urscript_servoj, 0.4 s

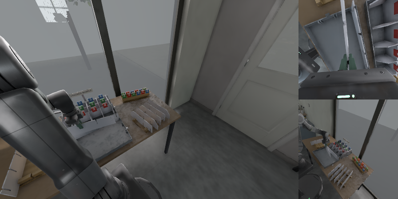R joints 0 26 98 -1 56 -62, 475 -71 171, -1 -2 -100, 89 -46 0, 4. Torso joints 448. Base. Head -49 38. Camera -112 -65 702, 52 -59 -62, -75 -66 0
servoj([0.0062, 0.4583, 1.7050, -0.0200, 0.9852, -1.0855])
rq_move(245)
set_torso([0.448])
set_base([0.000, 0.000, 0.0000])
set_head([-0.8490, 0.6699])

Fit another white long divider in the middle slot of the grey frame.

servoj([0.1125, 0.5189, 1.7990, -0.0410, 0.8282, -1.3990])
rq_move(254)
